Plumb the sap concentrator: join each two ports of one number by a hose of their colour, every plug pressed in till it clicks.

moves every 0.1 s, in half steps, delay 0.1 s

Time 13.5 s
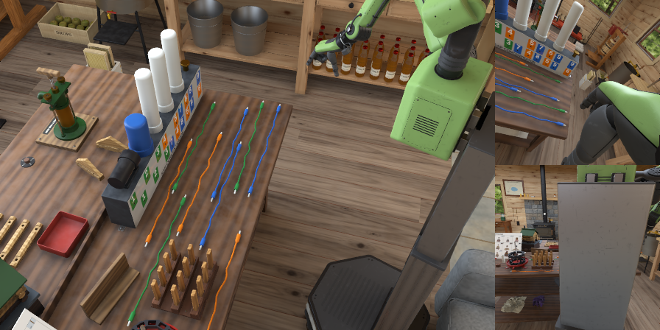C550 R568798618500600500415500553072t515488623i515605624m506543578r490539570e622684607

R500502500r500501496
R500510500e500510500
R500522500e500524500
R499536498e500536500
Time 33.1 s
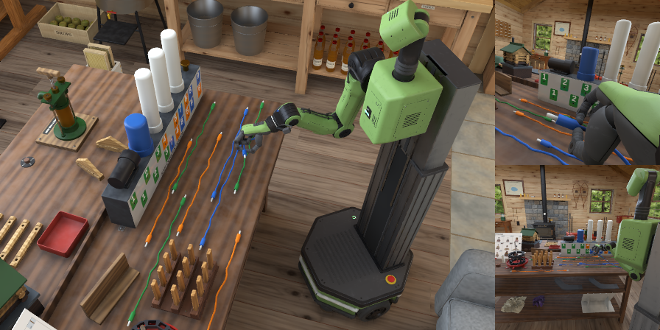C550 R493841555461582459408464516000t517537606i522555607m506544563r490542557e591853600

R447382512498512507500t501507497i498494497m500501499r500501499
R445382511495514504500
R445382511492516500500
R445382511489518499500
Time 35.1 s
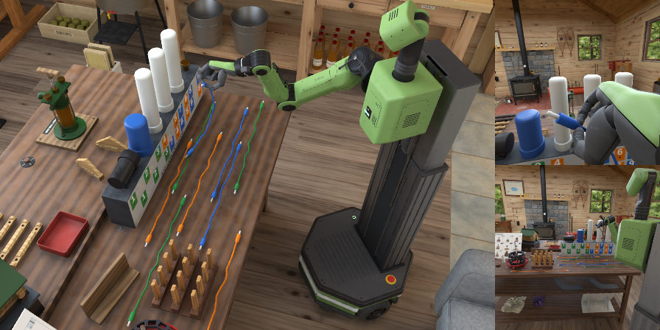C550 R460790583440574469429470564000t516538606i520554607m506545562r490543556e538824607

R460560604501532481500t503512493i502489493
R462562602493536483500t503514492i502487492
R472566601488538485500t503515491i502486491
R482570602486542487500
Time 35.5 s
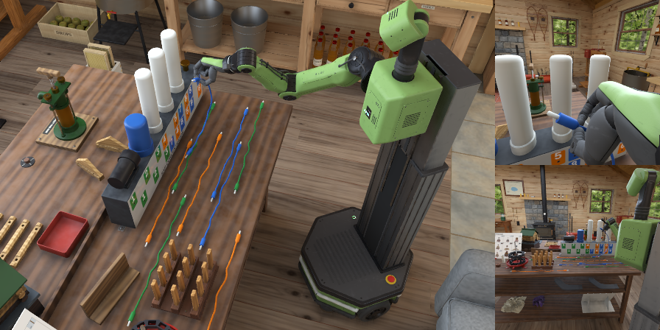C550 R452805607445582482445481581000t516538606i519554607m506545562r490543556e541821621

R499574602488542487500
R512576598489544484500
R526576596493544483500
R536576594495544481500
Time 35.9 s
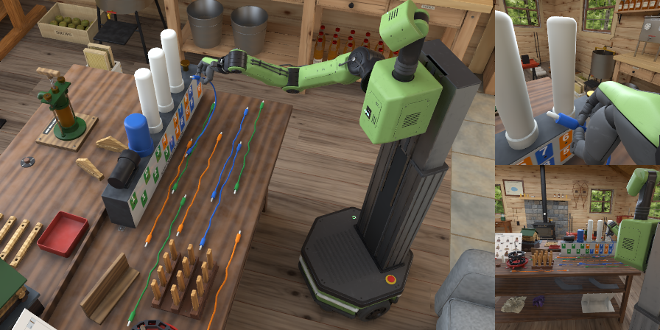C550 R453820627450586491470493595000t516538606i519554607m506545562r490543556e545820629

R543576590496546478500
R545576587494548477500
R546578585496548476500
R545580581496548476500
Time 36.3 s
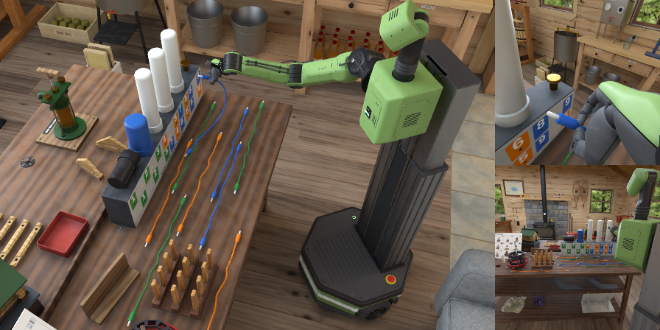C550 R461835643461592501498498600000t516538606i519554607m506545562r490543556e547819633

R541586580494546479500
R532588578493542483500
R512582567496530493500
R494572554497516503500
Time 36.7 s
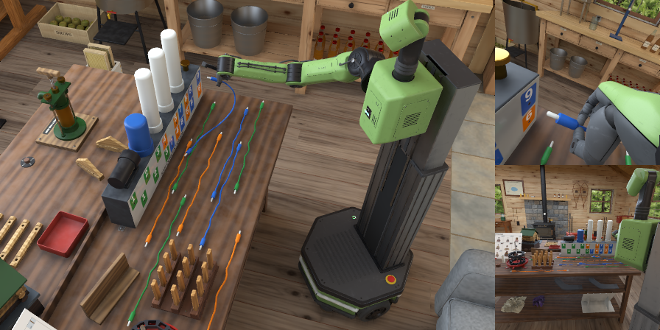C550 R469854661475597506530502595000t516538606i519554607m506545562r490543556e547818633

R477556537499502511500
R470542525500494515500
R466526513500492515500
R471518508499492513500
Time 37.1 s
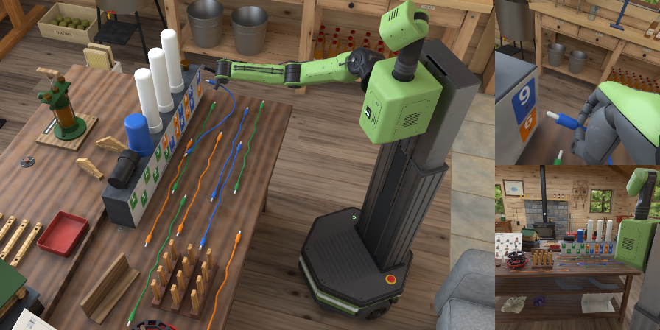C550 R463864667467594504529506595000t516538606i519554607m506545562r490543556e546818632

R483508505i503487492
R494502502501498504500
hold
hold
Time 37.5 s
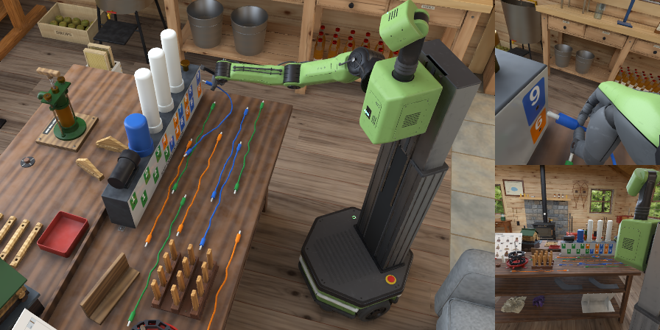C550 R461865668464593503527507596000t516538605i519554607m506545562r490543556e545818632

hold
hold
R499500498
hold
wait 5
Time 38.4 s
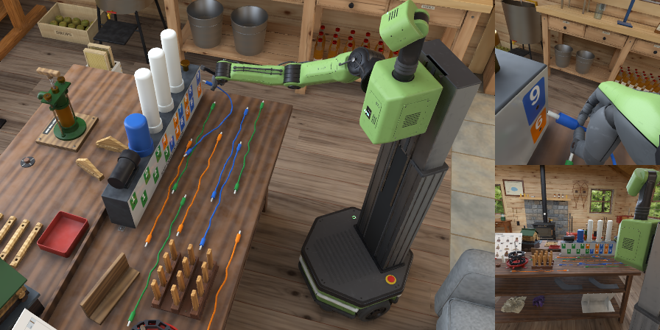C550 R461865668464593503527507596000t516538605i519554607m506545562r490543556e545818632

hold
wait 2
R494500502498500501500
R491504505
R488506508496500501500
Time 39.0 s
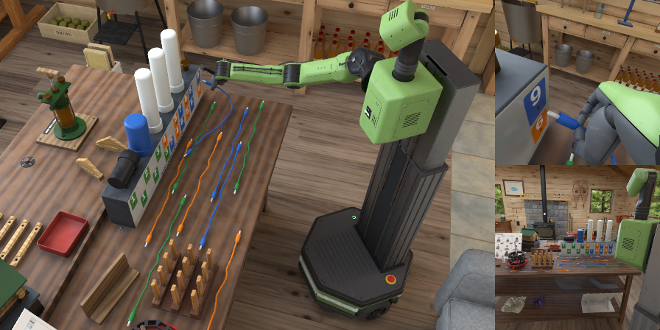C550 R460865668463593503527508596000t516538605i519554607m506545562r490543556e544818631

R488506508496500501500
R485502506496500501500
R485500504494500502500
R485500504494500502500
